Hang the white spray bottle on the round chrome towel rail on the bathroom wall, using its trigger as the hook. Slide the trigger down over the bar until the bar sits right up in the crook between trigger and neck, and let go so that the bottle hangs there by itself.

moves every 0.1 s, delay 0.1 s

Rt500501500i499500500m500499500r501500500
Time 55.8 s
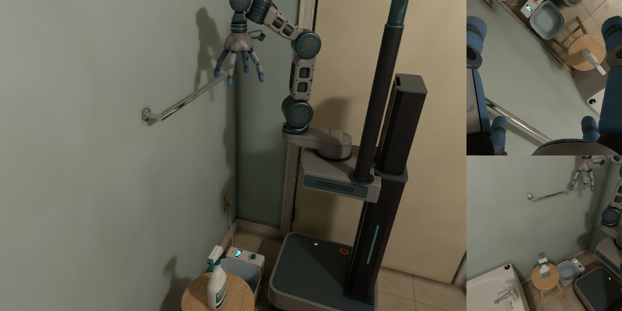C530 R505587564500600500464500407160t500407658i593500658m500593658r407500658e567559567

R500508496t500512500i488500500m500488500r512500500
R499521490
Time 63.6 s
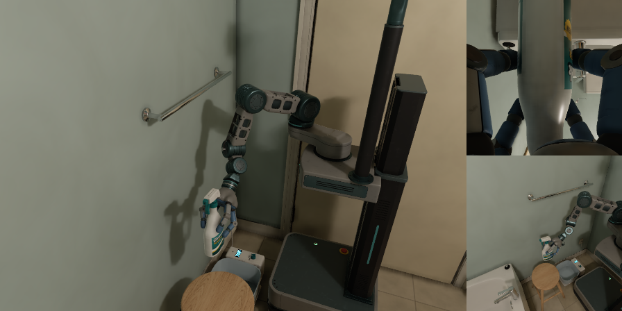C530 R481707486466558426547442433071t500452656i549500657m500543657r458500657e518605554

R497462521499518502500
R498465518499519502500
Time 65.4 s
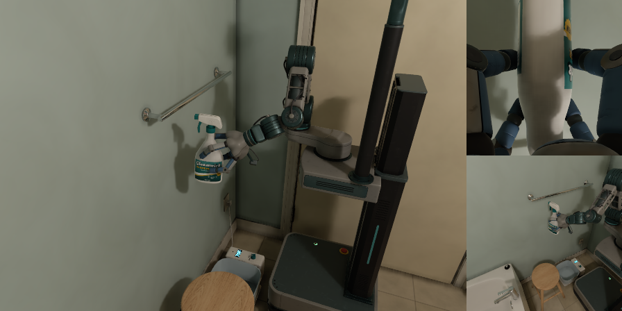C530 R478649516414550510457440433071t500452657i549500657m500543657r458500657e560568543

R498455511499517502500i469501491m498469488r530501489
R496455512499513502500i469501491m498469488r529501489
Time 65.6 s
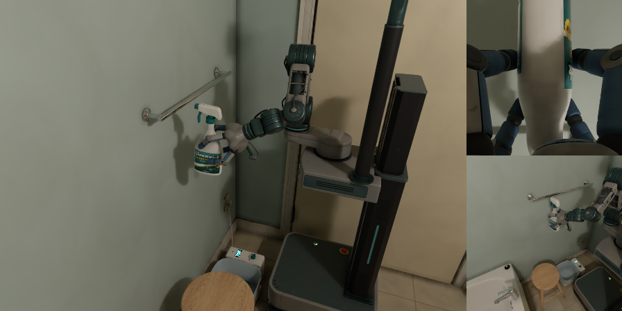C530 R478638518417549525447439441071t500452657i549500657m500543657r458500657e560566543

R490460513500507501500m498468488r529501489
R483469513500503501500m498468488r529501489
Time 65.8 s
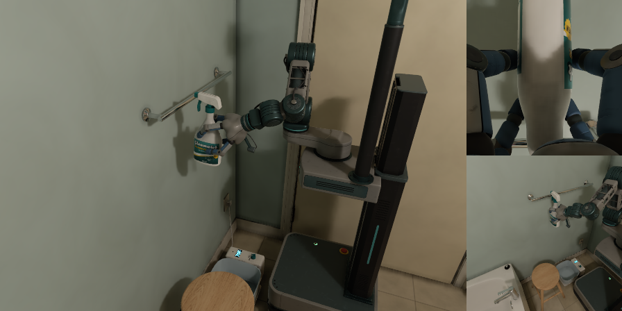C530 R477629521419549531442439446071t500452657i549500657m500543657r458500657e559564545

R479480513m498468488r529501489
R480489510m498469488r529501489
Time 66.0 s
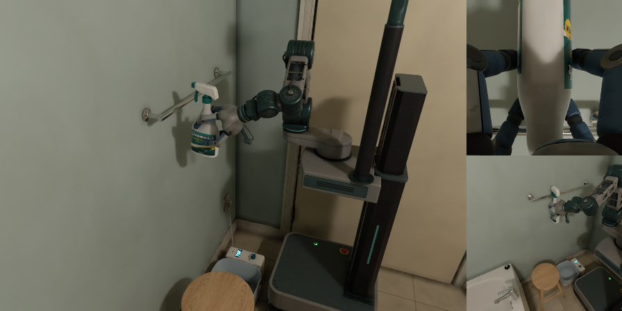C530 R472624524419549533441439447071t500452657i549500657m500542657r458500657e558564547

R486494507m498468488r529501489
R493497503m498468488r529501489
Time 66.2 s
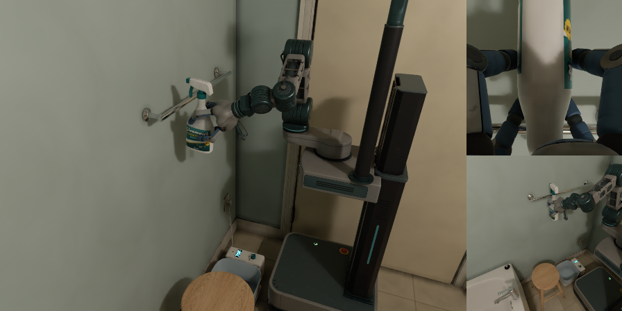C530 R468623526419549533441439447071t500452657i549500657m500542657r458500657e557564547

Rm498468488r529501489
Rm498468488r529501489
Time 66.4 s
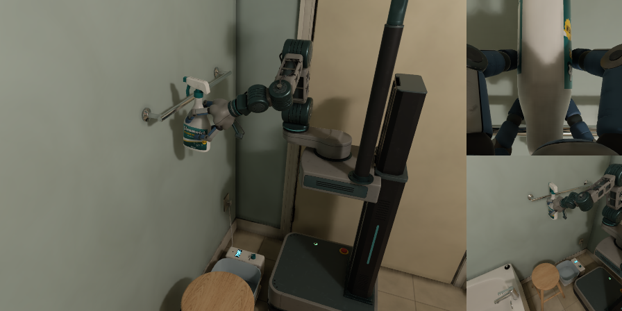C530 R467622527419549533442439447071t500452657i549500657m500542657r458500657e557564547

Rm498468488r529501489
Rm498468488r529501489
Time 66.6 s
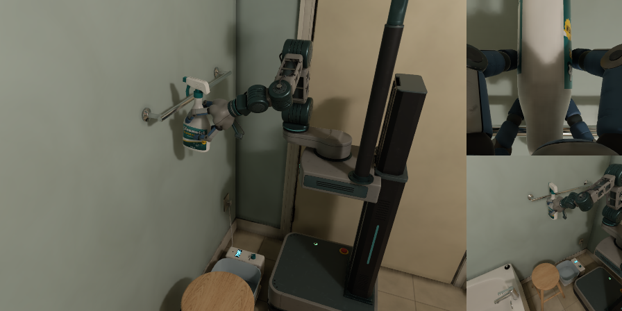C530 R467622527419549533442438447071t500452657i549500657m500542657r458500657e557564547

Rm497468488r529501489
R498499501i469501490m497468487r529501489
R493501503500499501500i469501490m497468487r529501489
R488503505i469501490m497468487r529501489
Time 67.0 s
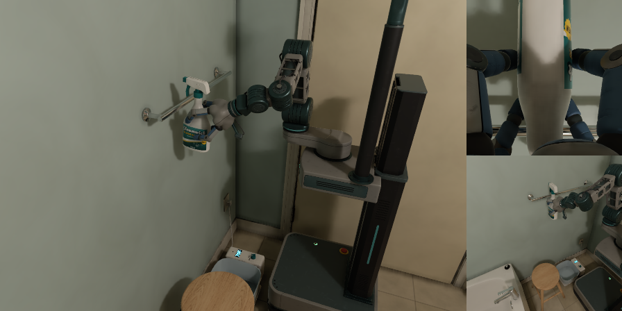C530 R467623527419549532442438447071t500452657i549500657m500542657r458500657e557564547

R486504506500499501500i469501490m497468487r529501489
R487505505i469501490m497468487r529501489
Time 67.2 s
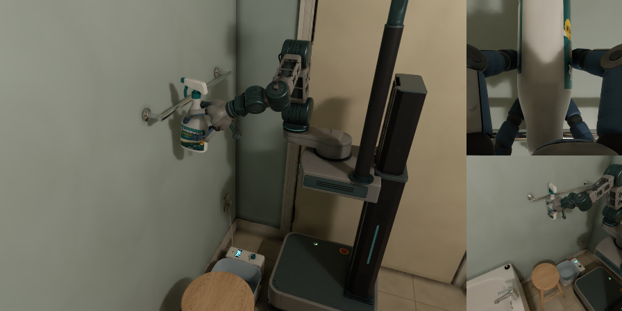C530 R464624528418548532443438446071t500452657i549500657m500542657r458500657e556564548

R490506504500500501500i469501490m497468487r529501489
R493508503500500502500i469501490m497468487r529501489
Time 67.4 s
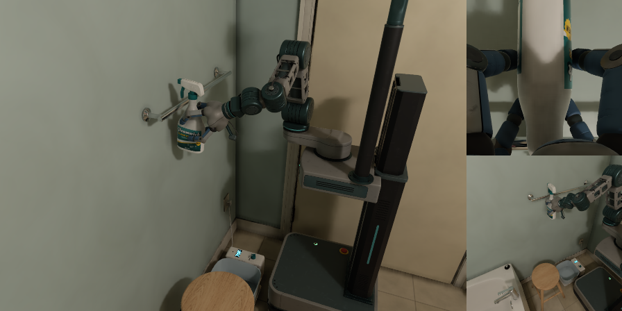C530 R461625529418548532443438446071t500452657i549500657m500542657r458500657e555565548

R496509502i469501490m497468487r529501489
R499509501i469501490m497468487r529501489
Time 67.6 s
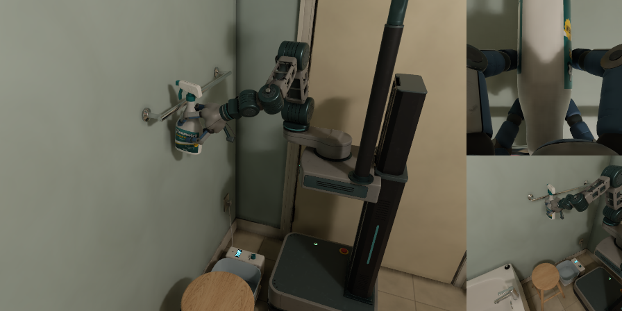C530 R459628530417546532444437446071t500452657i549500657m500542657r458500657e553566546

R500510501i469501490m497468487r529501489
R499510501i469501490m497468487r529501489
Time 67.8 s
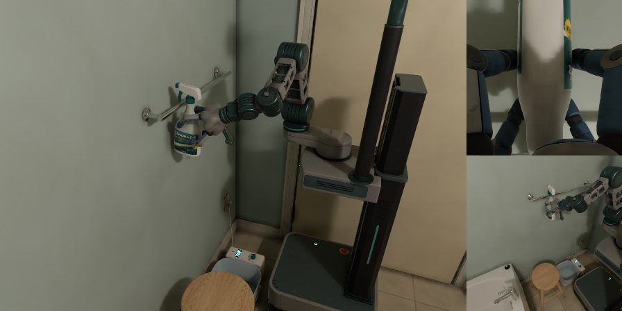C530 R458630530417546532444437446071t500452657i549500657m500542657r458500657e552567545

R499510501501500501500i469501490m497468487r529501489
R499509501i469501490m497468487r529501489
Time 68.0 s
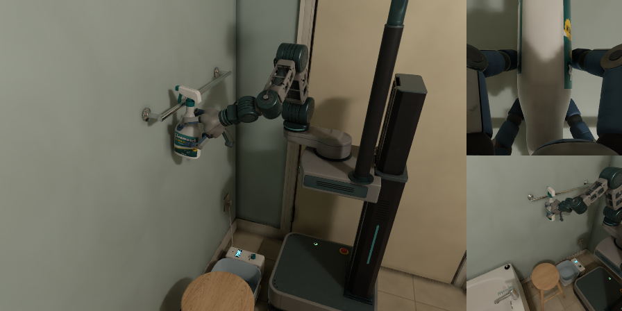C530 R458632530417546531444437446071t500452657i549500657m500542657r458500657e552567545

R499507500i469501490m497468487r529501489
R500505501i469501490m497468487r529501489
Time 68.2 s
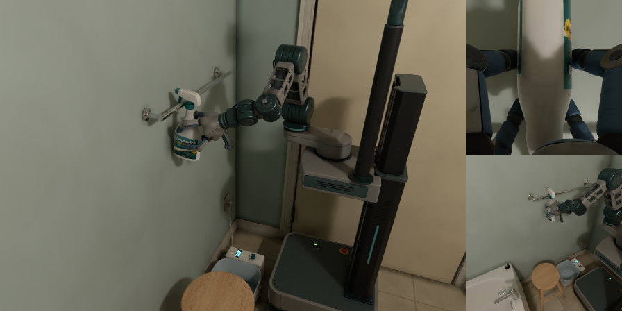C530 R457635530417545532445437446071t500452657i549500657m500542657r458500657e551568543

R500504501i470501490m497468487r529501489
R500504501i470501490m497468487r529501489
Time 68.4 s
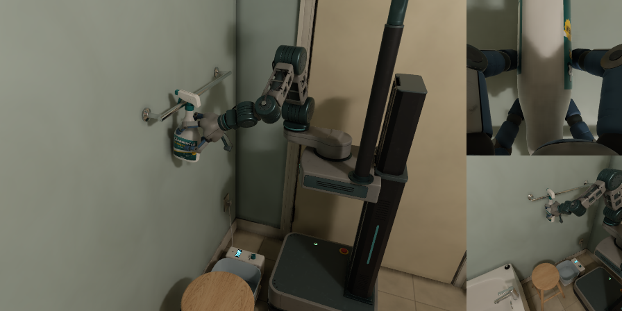C530 R457636530417545532445437446071t500452657i549500657m500543657r458500657e551568543

R499504501i470501491m497468487r529501489
Ri470501491m496468487r529501489
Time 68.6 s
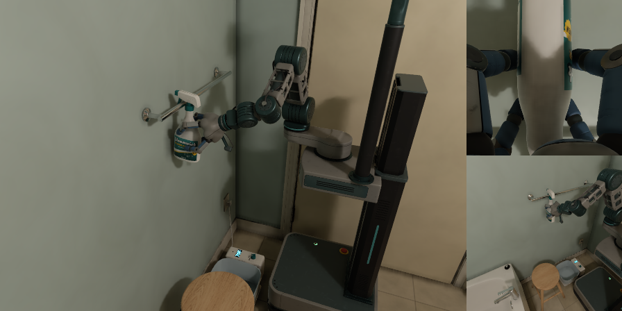C530 R457636530417545532445437446071t500452656i549500657m500543657r458500657e551568543

Ri470501491m496468487r529501489
Ri470501491m496468487r529501489
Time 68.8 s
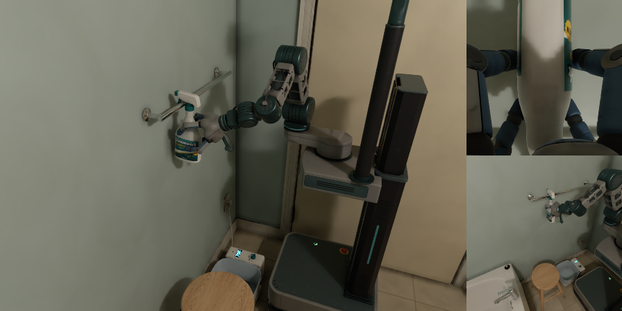C530 R458636530417546532444437446071t500452656i549500657m500543657r458500657e551568543

R498503501t500513497i477501494m497475491r523501493
Rt500505499i492500499m499491498r508500498
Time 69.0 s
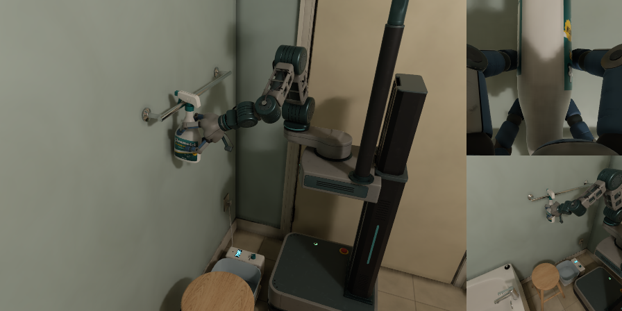C530 R458636530417546532444437446071t500452656i549500657m500543657r458500657e551568543

R499503501t500499500i501500500m500501500r499500500
Rt500497500i503500500m500503500r497500500
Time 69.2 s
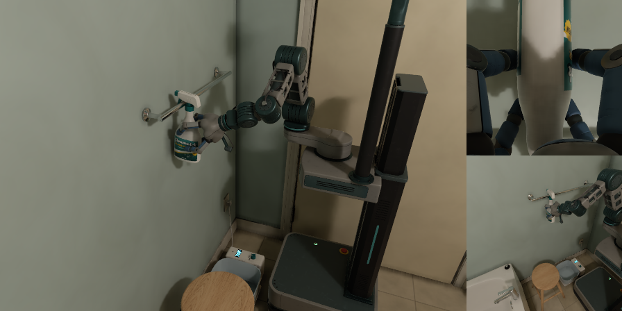C530 R458636530417546532444437446073t500452656i549500657m500543657r457500657e551568543

R500502501t500495500i505500500m500505500r495500500
Rt500482500i517500500m500521500r477500499
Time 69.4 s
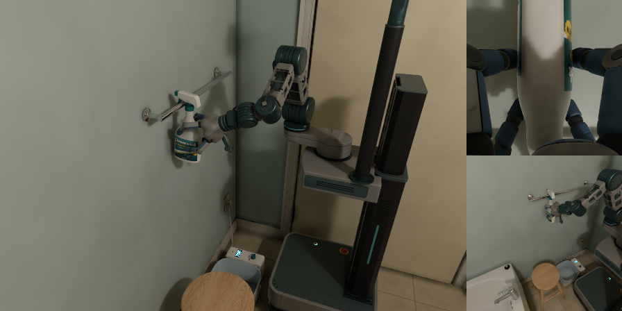C530 R458636530417545532445437446077t500450656i552500657m500546657r455500658e551569543

R502500500t500473500i528500499m500530499r470500499
R505498498t500482501i522500500m500523500r477500500
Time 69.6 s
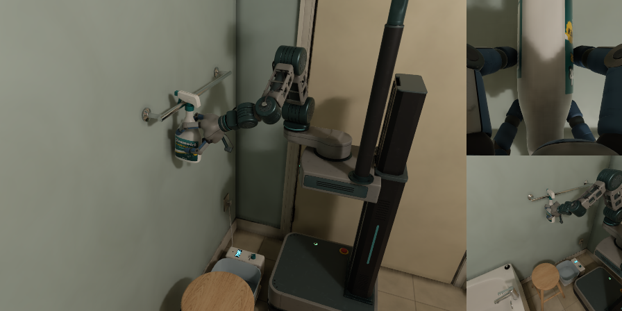C530 R458637530417545532445437446096t500440657i560500657m500555657r445500658e551569543

R509496496t500493500i509500500m500512500
R514493495i499500500m500502500r497500500
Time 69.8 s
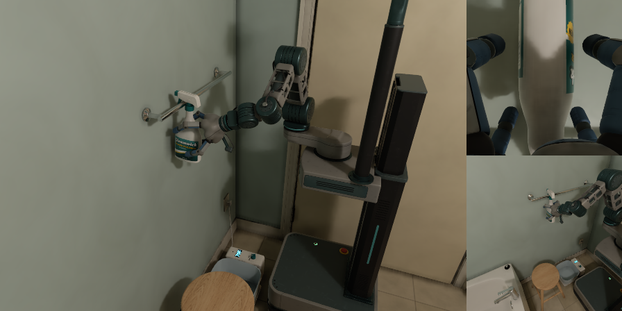C530 R458636530417545532445437446124t500427657i574500657m500570657r431500657e551568543

R519490493t500502500
R525487490i497500500
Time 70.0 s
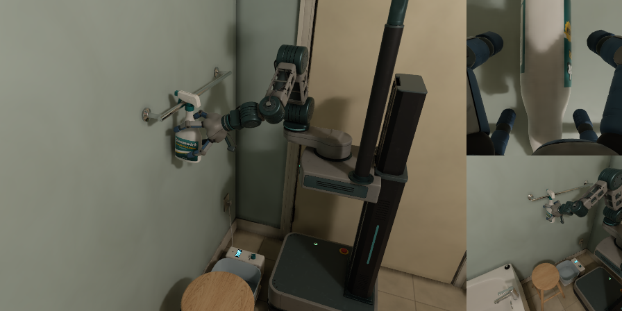C530 R462634528417545532445437446126t500427657i574500657m500572657r428500658e554567543

R529484489
R532483488
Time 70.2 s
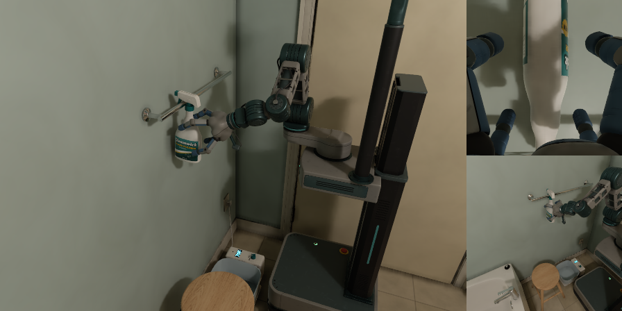C530 R466632527417545532445437445125t500428657i573500657m500572657r428500657e555566544

R533483487
R530484488
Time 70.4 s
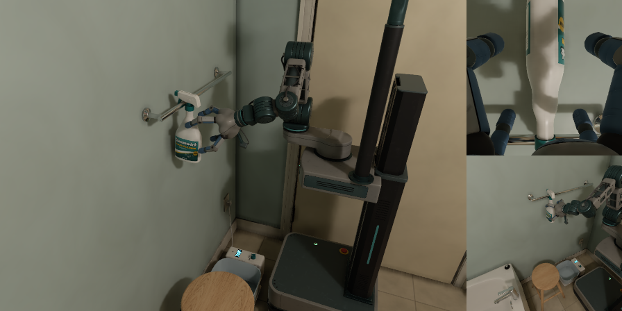C530 R473629524417545531445437445125t500428657i572500657m500572657r428500657e559565544

R526486490
R521489492
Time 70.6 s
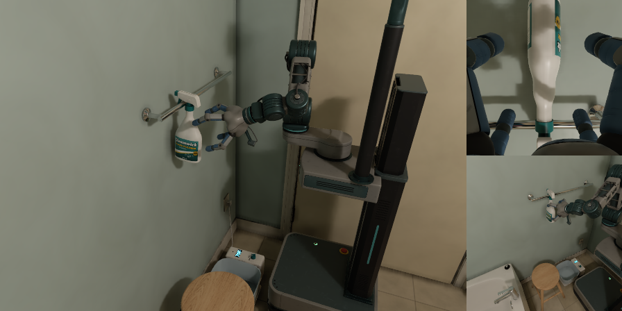C530 R480625521416545531445437445125t500428657i572500657m500572657r428500657e561564545

R516493494
R508496496
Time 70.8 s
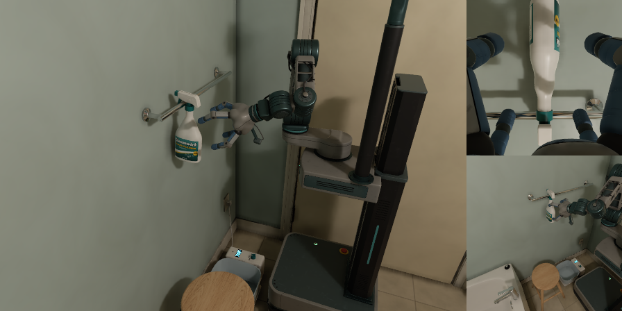C530 R485622519417545531445437445125t500428657i572500657m500572657r428500657e563563544

hold
hold
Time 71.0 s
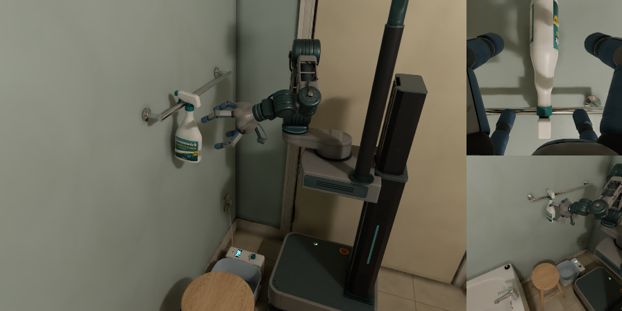C530 R486622519417545532445437445125t500428657i572500657m500572657r428500657e563563544

R500500501
hold
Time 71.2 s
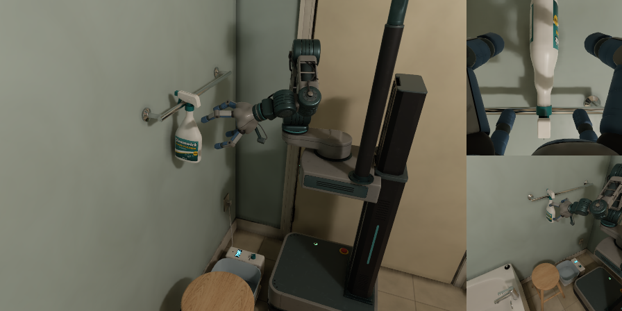C530 R486622519417545532445437446125t500428657i572500657m500572657r428500657e563563544

hold
hold
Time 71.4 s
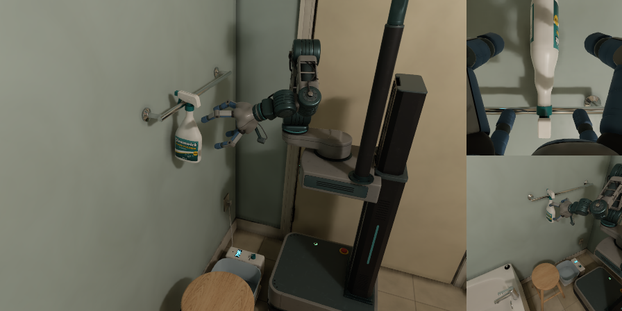C530 R486622519417545532445437446125t500428657i572500657m500572657r428500657e563563544

hold
hold
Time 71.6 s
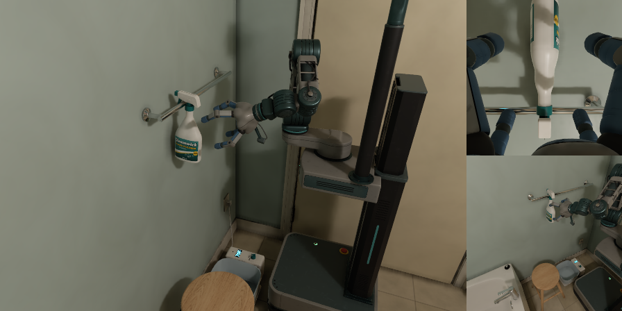C530 R486622519417545532445437446125t500428657i572500657m500572657r428500657e563563544

hold
hold
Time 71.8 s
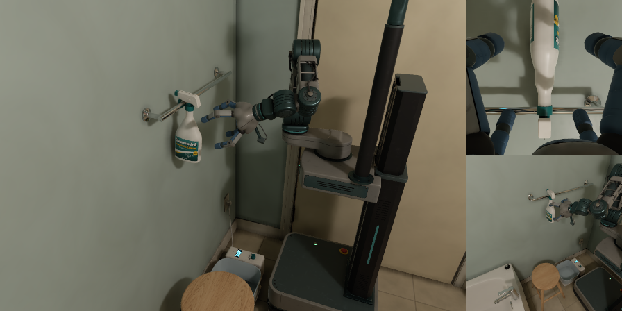C530 R486622519417545532445437446125t500428657i572500657m500572657r428500657e563563544

done
